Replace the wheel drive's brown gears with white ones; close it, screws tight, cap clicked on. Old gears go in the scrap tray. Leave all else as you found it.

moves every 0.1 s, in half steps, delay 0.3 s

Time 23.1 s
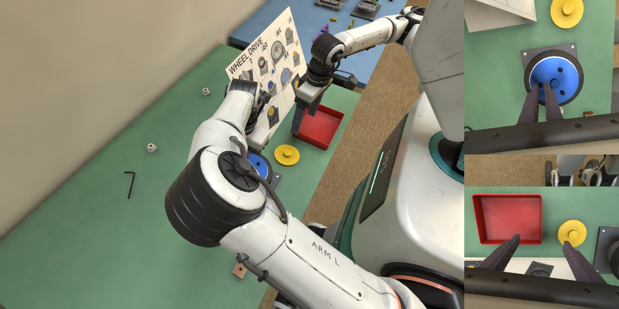C555 R561660393500600500436500423095e627597428 L507657349500600501586500448012e499563280

L505498504
L496496491
L492494485502508501500
L495496490500540500500
L499500498500576500500
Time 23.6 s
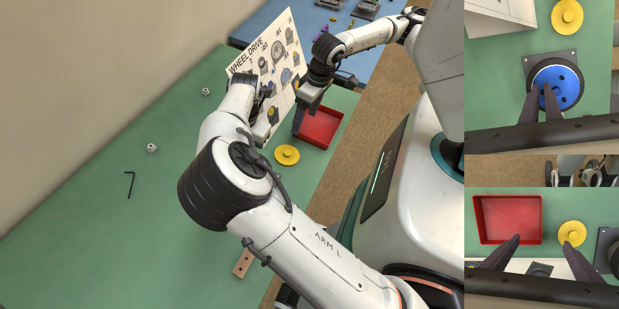C555 R561660393500600500436500423095e627597428 L510657353500600500586499448011e501562283

L500502500500590500500
L501500498500592500500e491516495
L500500500500594500500
L500500500499594502500
L500500500500594500500
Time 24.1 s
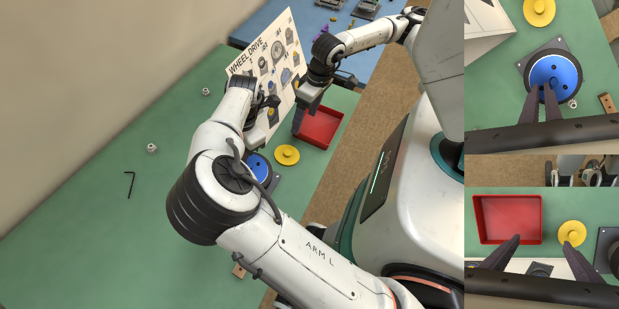C555 R561660393500600500436500423095e627598428 L509657351501600500544500410011e497566280

L500500500500594500500e492514498
L500500500500592500500
L500500500500592500500
L500502500500594500500
L500500500500586500500
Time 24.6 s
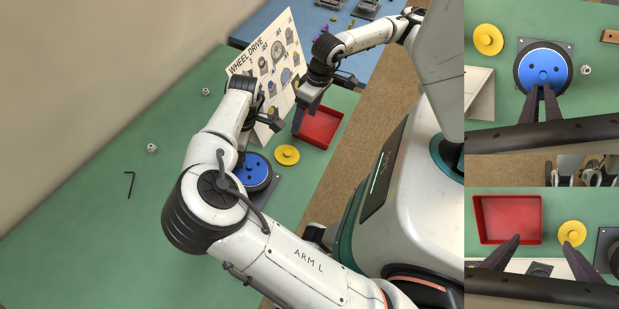C555 R561660393500600500436500423095e627597428 L509656351500600500456500410011e495571280

L500500500500552500500
L498500499499518502500
L500500500
L500500500500500500489
hold
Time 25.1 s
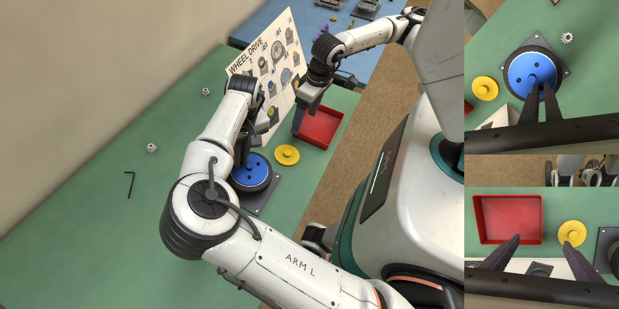C555 R561660393500600500436500423095e627598428 L509657351500600500409500458011e493575279

hold
hold
hold
hold
hold
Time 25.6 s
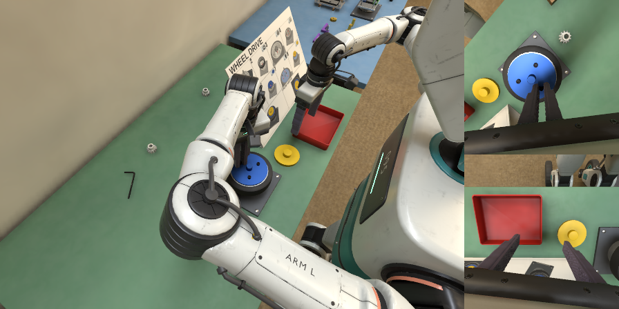C555 R561660393500600500436500423095e627598428 L509657351500600500409500459009e493575279

hold
L498500499500454500500e506486502
L498500499500410500500
L498500499499396502500
L498500499500394500500
L498500499500392500500e511476505
L498498499500392500500
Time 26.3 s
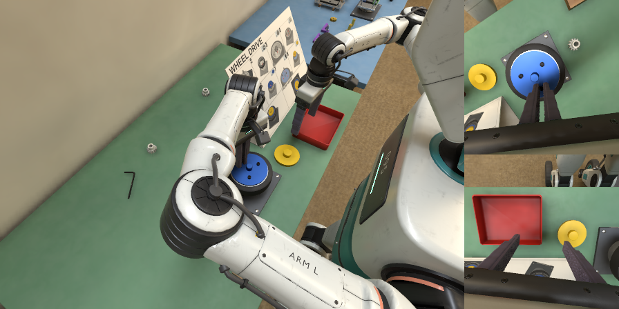C555 R561660393500600500436500423095e627598428 L509657351500600500435500424009e494572279

L498498499499394502500
L498498499499394502500
L498498499500394500500e517472507
L498498499500394500500
L498498499499392502500
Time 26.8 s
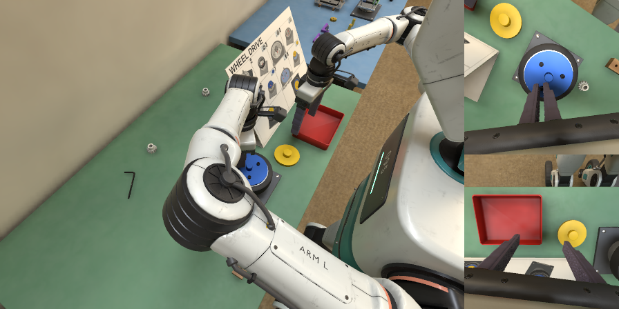C555 R561660393500600500436500423095e627598428 L509657351500600500531500405009e497566280

L498498499499392502500
L498498499500394500500e522472509
L498498499500396500500
L498496499499394502500
L498496499499394502500
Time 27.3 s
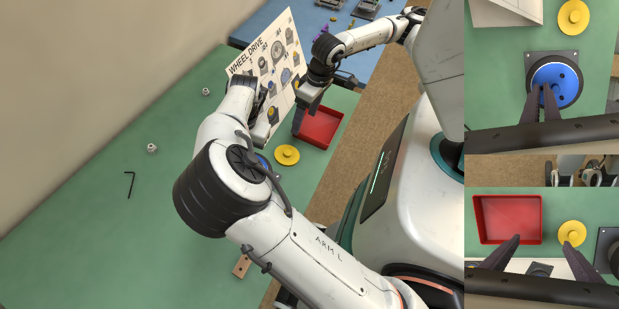C555 R561660393500600500436500423095e627597428 L509656351500600500597500477009e502559282

L498496499500396500500e532470513
L498496499500394500500e526476510
L498496499499394502500e513490506
L500496500499396502500e506496502
L500500500500394500500e500500500
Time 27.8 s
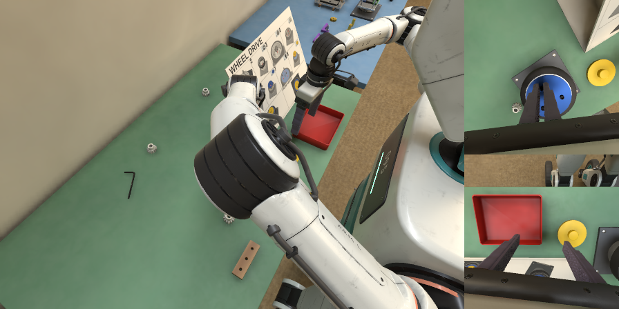C555 R561660393500600500436500423095e627597428 L509656351501600501570499571009e509553285

L501500498498394499500e498502499
L501500498498396499500e499502502
L500500500500394500500e502498501
L500500500500394500500
L500500500500402500500
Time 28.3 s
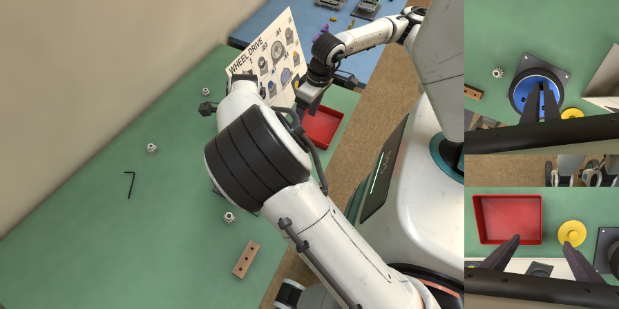C555 R561660393500600500436500423095e627597428 L509656351500600500476500597009e509552285

L500498500500440500500
L500500500500480500500
L500500500
hold
hold
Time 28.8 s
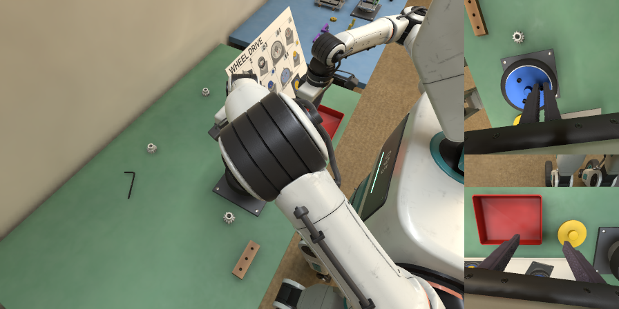C555 R561660393500600500436500423095e627597428 L509656351500600500415500552009e513550287

hold
L500490500
L501480496500504500500
L503468484500518500500
L506462466500538500500
L507470442500562500500
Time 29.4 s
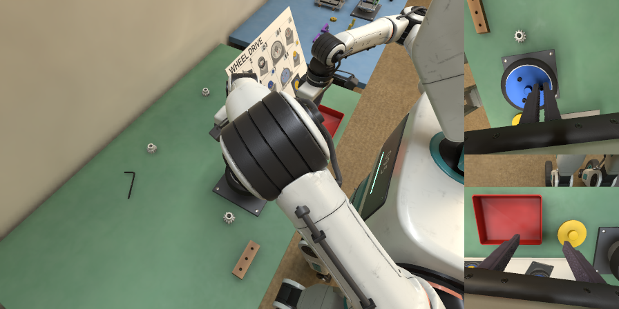C555 R561660393500600500436500423095e627597428 L509654351500600500415500553009e513549286

L510486422498582499500
L513494412498590499500
L514500408498590499500
L514508408498592499500
L513520412498592499500
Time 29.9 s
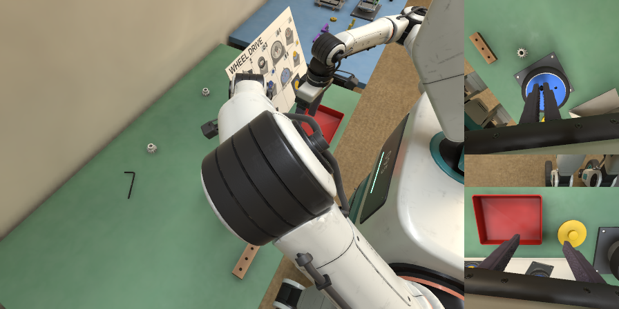C555 R561660393500600500436500423095e627597428 L511647336500600500455500589009e507543268

L512538416498590499500
L511550420498590499500
L512556424498592499500
L510558430498588499500e465556448
L509556446500568500500e464562458
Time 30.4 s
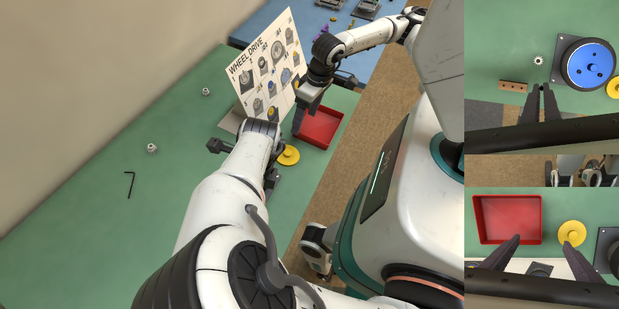C555 R561660393500600500436500423095e627597428 L514653312499600500541500591009e498549247

L506550464500546500500e469560470
L503530482500524500500e483538487
Le495512496
hold
hold
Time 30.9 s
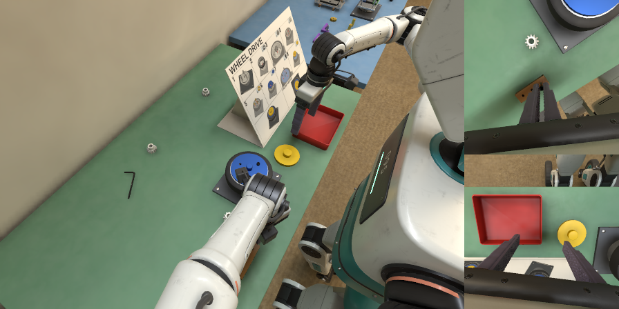C555 R561660393500600500436500423095e627598428 L517668297500600500588500548009e490563237

L500516500e491522502
L500532500e483540501
L498530499e488532505
L498518501e494514505
L500514500
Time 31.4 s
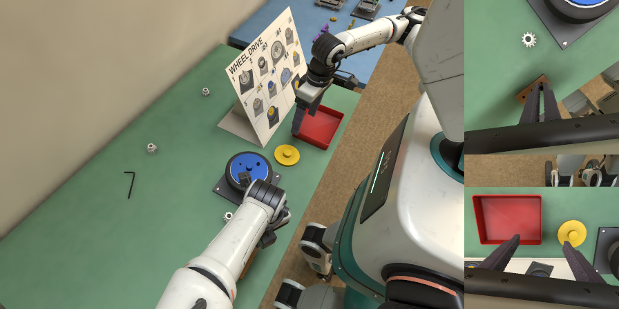C555 R561660393500600500436500423095e627598428 L517671297500600500588500547009e488568238

L500514500
hold
L500502500
hold
hold
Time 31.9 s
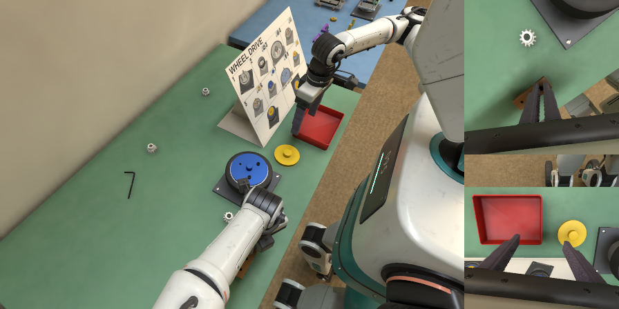C555 R561660393500600500436500423095e627598428 L517676297500600500588500548009e487571239

L500500500500500500510
L500500500500500500508
hold
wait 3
L500494500
L500480500
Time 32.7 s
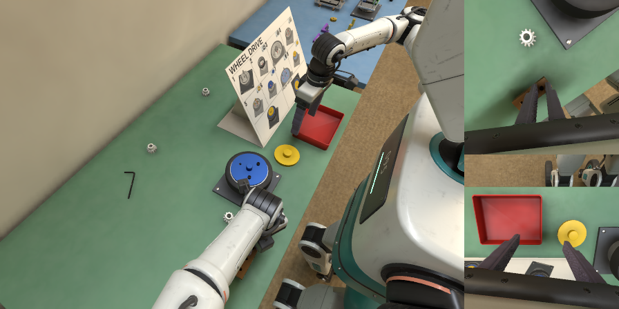C555 R561660393500600500436500423095e627598428 L517676297500600500588500548017e487571239

L500462508500512500500
L500446521500534500500
L496440534498556499500
L495444544498574499500
L495448553500584500500
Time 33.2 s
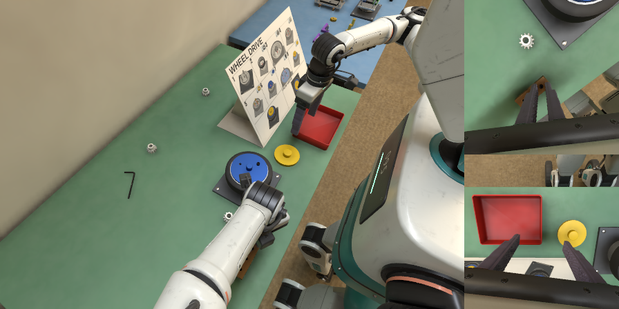C555 R561660393500600500436500423095e627598428 L516668299500600501593500536017e488567237

L496450557500588500500e503488538
L495456559500588500500e504492545
L494466563500588500500e501502548
L495478567500588500500e499510554
L494488571502588501500e500516558
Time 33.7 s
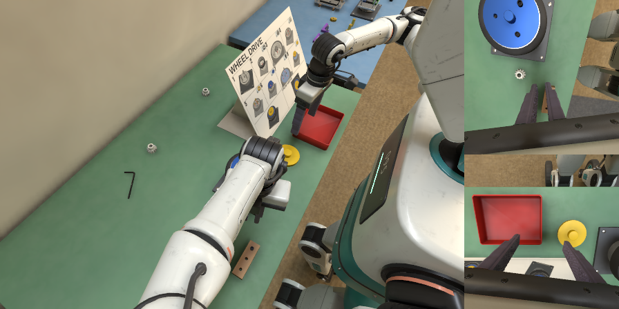C555 R561660393500600500436500423095e627598428 L515653314500600500591500460017e490563247

L494496569500588500500e500520558
L494502565500588500500e500524556
L493510558502578501500e502526551
L494518550502562501500e502526542
L496524534502540501500
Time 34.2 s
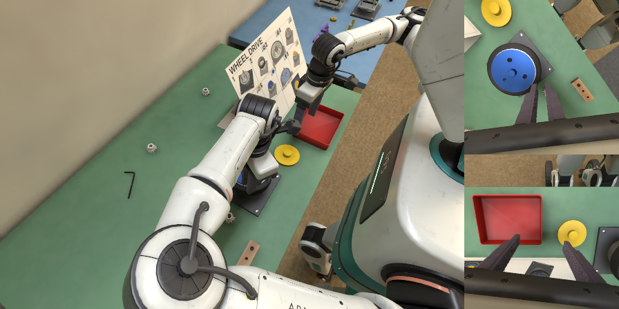C555 R561660393500600500436500423095e627597428 L514650332500600499530499405017e490568263

L498530514502518501500
L499526502502504501494
L501514498
L501506498
hold
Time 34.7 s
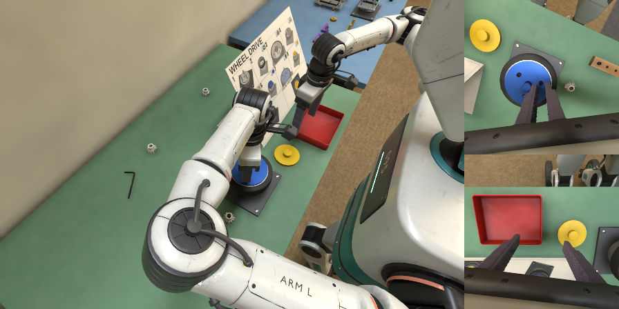C555 R561660393500600500436500423095e627597428 L513657340500600500498500400017e490574270

hold
hold
L500500500
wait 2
L501500511
L503500518
L520500516
L536500511
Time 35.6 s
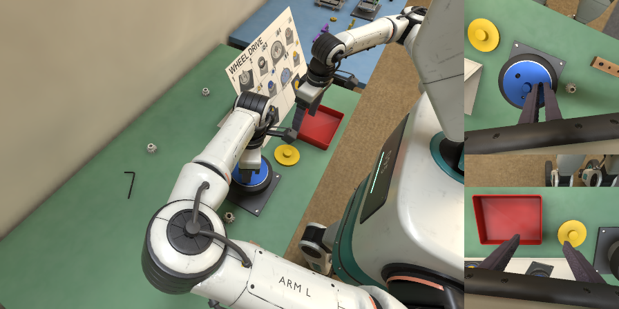C555 R561660393500600500436500423095e627597428 L513658340500600500498500400011e490575271

L531500492
L510500474
L479500473
L464500481
L470500502
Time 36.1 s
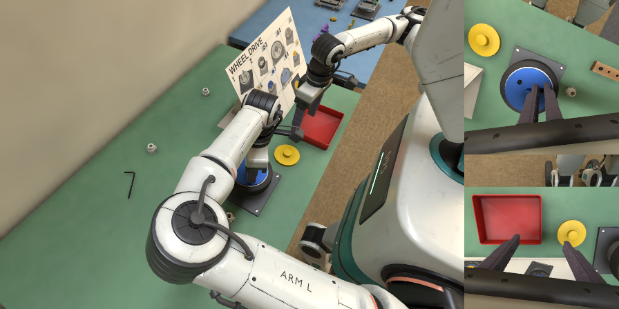C555 R561660393500600500436500423095e627597428 L517658340499600501498501400012e490574270

R497498497 L491502518
R498500499 L519502520
R501500502 L538500513e514488525
L530498496
L510500480
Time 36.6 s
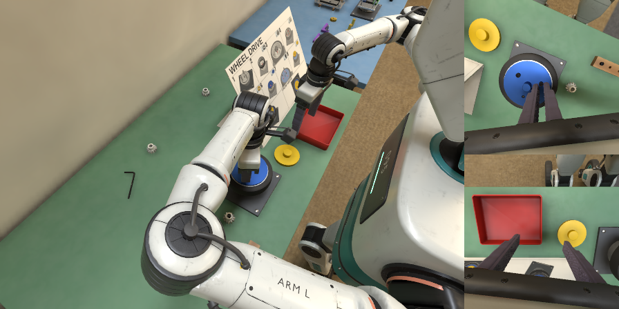C555 R560660392500600500436500423095e627597428 L513658340500600500498500400012e490575272

L477500479
L460500486
L472502504
L496502520
L524500519
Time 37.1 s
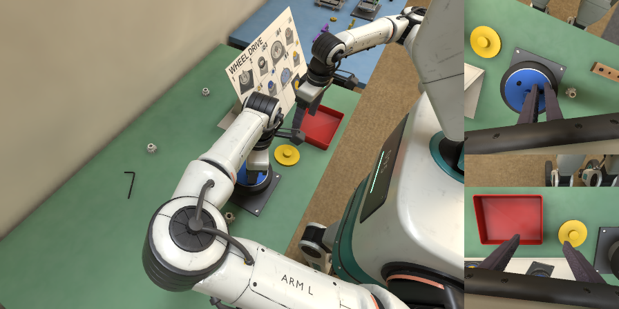C555 R561660393500600500436500423095e628597428 L515657340500600502497502400013e489574268

L538498513
L528498496
L504498480
L477500479
L462502487
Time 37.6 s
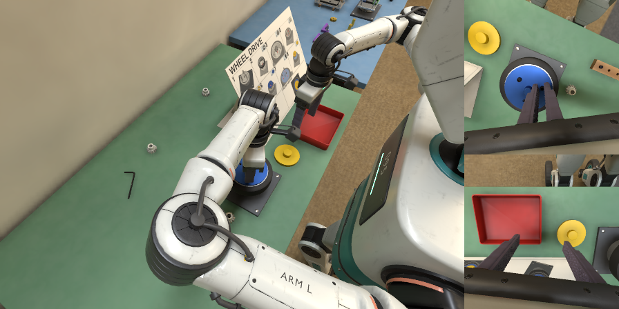C555 R561660393500600500436500423095e627597428 L517658340500600499498499400012e490574272

L474502505
L496502520
L522502519
L538500513
L528498496
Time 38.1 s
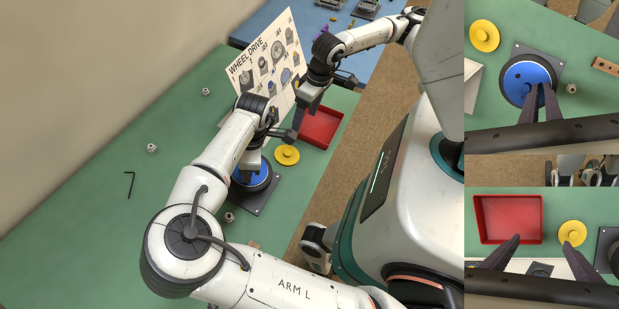C555 R561660393500600500436500423095e627597428 L513657340500600501498501400011e490575271

L506498479
L477500479e493492473
L462500487e496496484
L472502504
R499500498 L495502517
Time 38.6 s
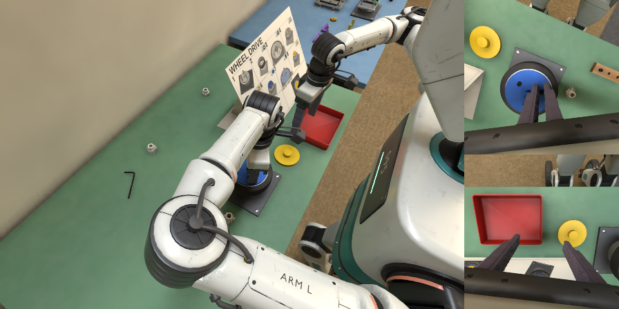C555 R561660393500600500436500423095e628598428 L517657340500600502497502400013e489574269

R500500500 L522500519
L538498513
L528498496
L504498478
L477498479
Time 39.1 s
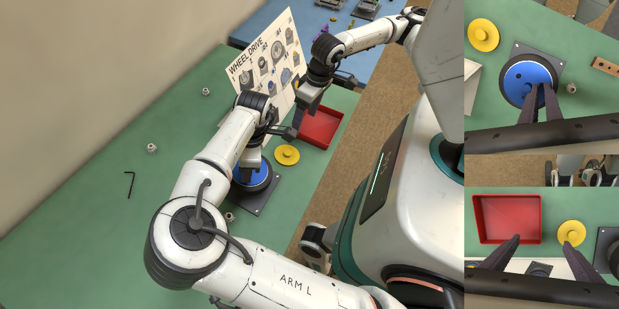C555 R561660392500600500436500423095e627598428 L515658340500600499498499400012e491574273

L463500485
L473502494
L491504502
L501502502
hold
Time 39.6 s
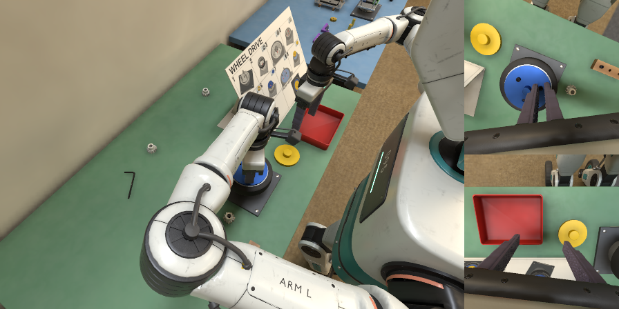C555 R561660393500600500436500423095e627598428 L513657340500600503498503400012e489574268

hold
hold
L499500510
L503500518
L520500516
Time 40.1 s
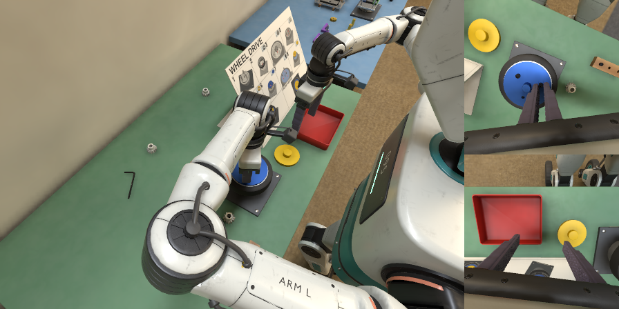C555 R561660393500600500436500423095e627598428 L513657340500600501498501400011e489574270

L536500513
L526498495
L506498481
L477500479
L463500485
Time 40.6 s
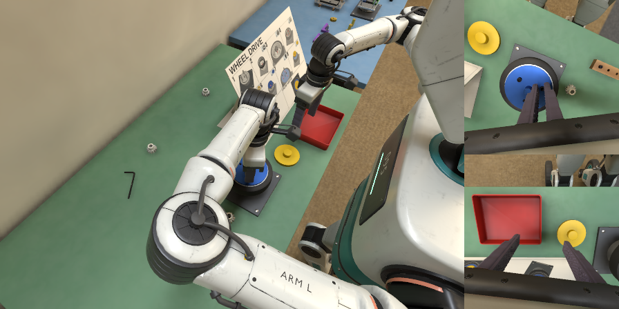C555 R561660393500600500436500423095e627598428 L517658340499600499498499400012e490574272

L473502494
R499500498 L491504502
L500504500
R500500500 L502502501
hold
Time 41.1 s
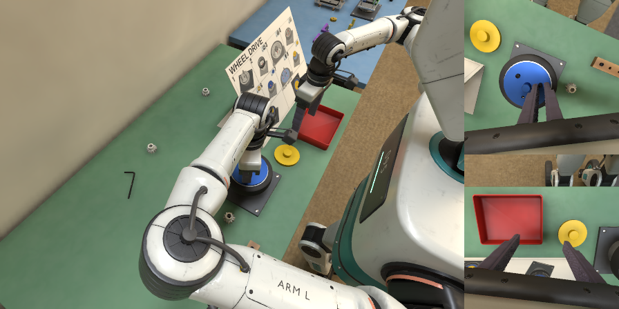C555 R561660393500600500436500423095e627598428 L513657340500600502498502400011e489575269

hold
L499500510
L503500518
L520500516500500500500e510492522
L536500513
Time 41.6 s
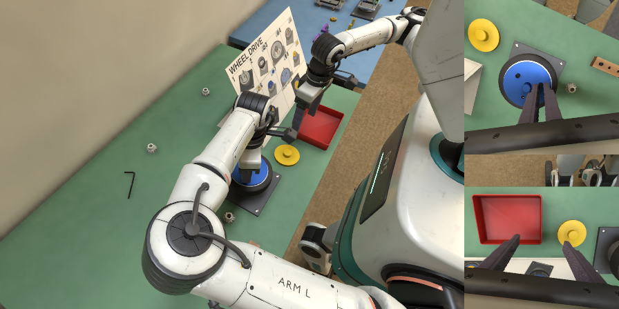C555 R561660393500600500436500423095e627598428 L513657340500600501498500400011e490575270

L528498496
L508498479
L477498479
L461500484
L470500495
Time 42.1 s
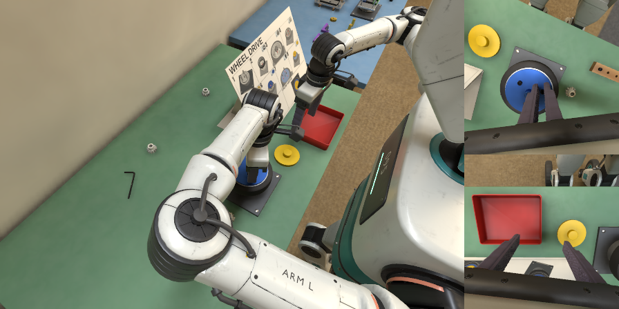C555 R561660393500600500436500423095e627598428 L518657340500600499498499400011e490573271

L492502500
L508500500
L516498501498506501500
L513496500500534500500
L504498499500564500500
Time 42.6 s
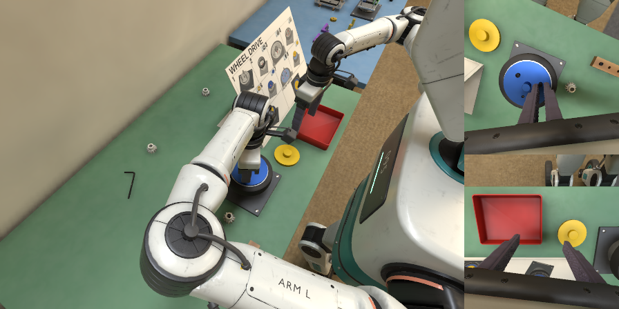C555 R561660393500600500436500423095e627597428 L513657340500600501498501400011e489574270

R500500500 L500500500500578500500
L500500500500580500500e499510504
L500500500500580500500
L500500500500574500500
L500500500500544500500
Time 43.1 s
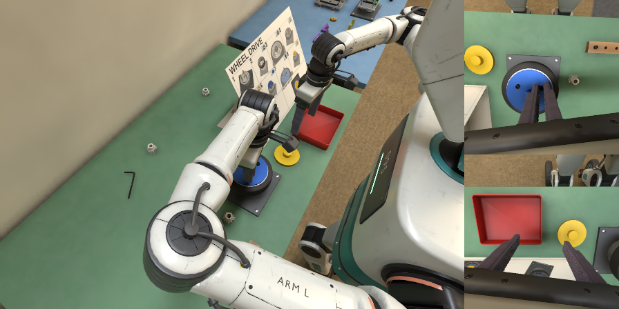C555 R561660393500600500436500423095e627598428 L515657340500600500451501413011e489576270

L500500500499514502500
hold
L500500500500500500489
hold
hold
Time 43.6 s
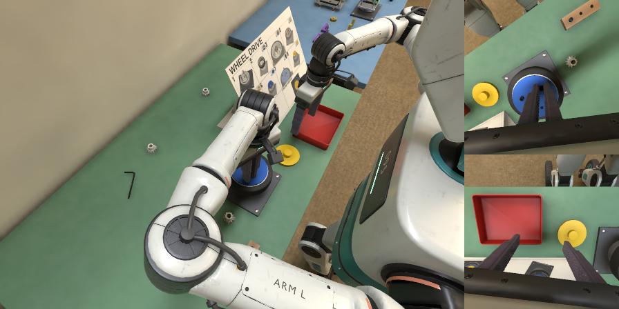C555 R561660393500600500436500423095e627598428 L515657340500600500419500442011e489578270

hold
hold
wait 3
L498500499500454500500
L498500499500410500500e506482502
L498500499500396500500
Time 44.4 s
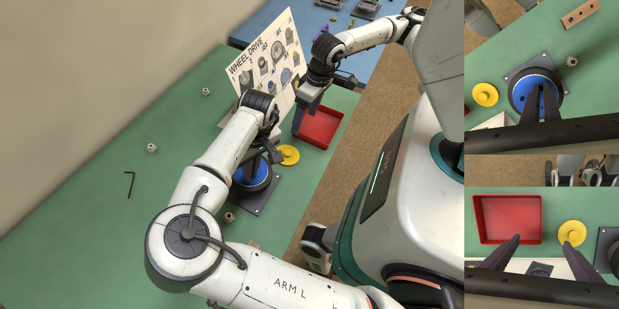C555 R561660393500600500436500423095e627598428 L515657340500600500419500441009e489578270

L498498499500394500500
L498498499500394500500
L498498499500392500500e508476502
L498498499500392500500
L498498499500394500500
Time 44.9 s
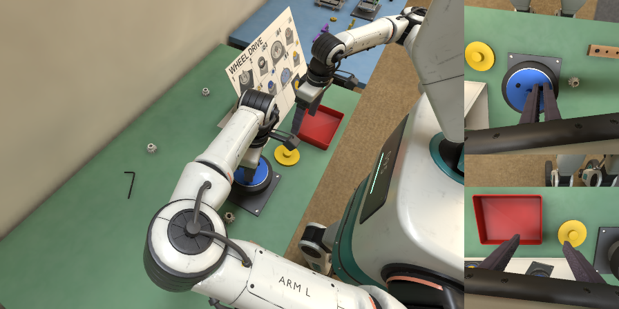C555 R561660393500600500436500423095e627598428 L515657340500600500491500400009e490574270

L500498500500394500500
L500500500499394502500e513474506
L500500500499394502500
L500498500500394500500
L500498500501396498500
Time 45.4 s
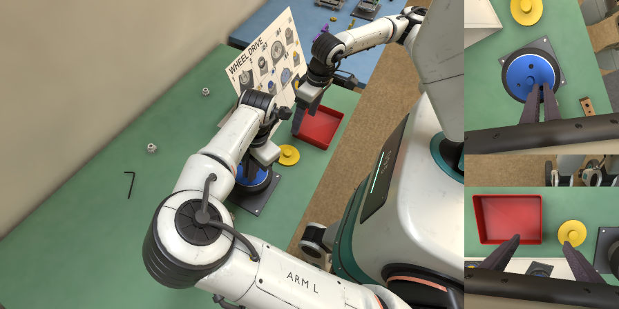C555 R561660393500600500436500423095e627598428 L515656340500600500581500441009e492568271

L500500500500396500500e515474506
L500500500499394502500
L500498500500394500500
L500498500500394500500e519470506
L500500500500394500500
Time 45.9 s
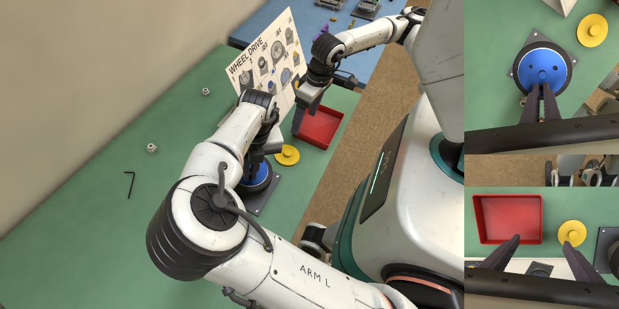C555 R561660393500600500436500423095e627597428 L515656340500600500593500538009e496561273

L500500500500394500500
L500500500500394500500
L500498500500394500500e530468511
L500498500500394500500
L500498500500394500500
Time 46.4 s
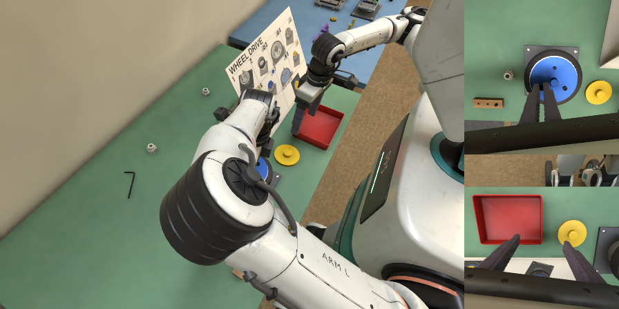C555 R561660393500600500436500423095e627597428 L515656340500600500516500599009e502554275

L500500500500402500500
L500500500500440500500
hold
hold
hold
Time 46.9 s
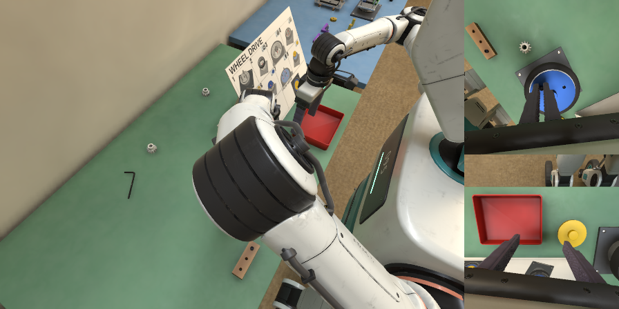C555 R561660393500600500436500423095e627598428 L515656340500600500428500570009e510546278

L500490500
L499478496500502500500
L499468483500518500500
L499462466498538499500
L497472447498562499500
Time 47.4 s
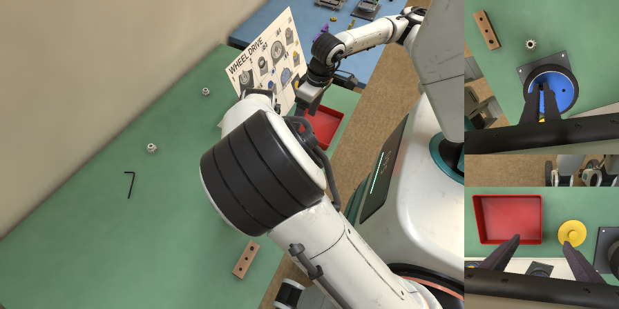C555 R561660393500600500436500423095e627598428 L515654340500600500427500568009e510545276

L497486432500582500500
L495500424500590500500
L496512420498590499500
L498524420498590499500
L498534422498592499500e471530433
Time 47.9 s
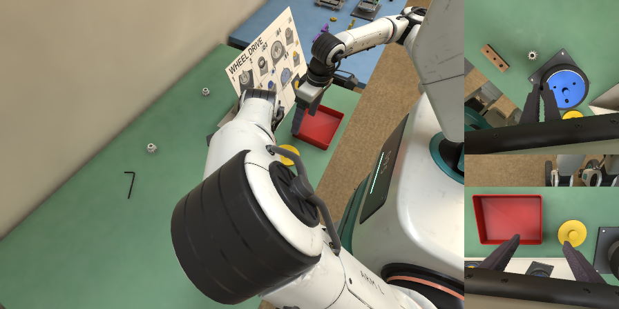C555 R561660393500600500436500423095e627598428 L514647327500600501473499596009e503545258

L497542424498592499500e475532436
L496544428500592500500e479536438
L497546430500592500500e475554434
L498544435499586502500e473566434
L496544449499568502500e476568445
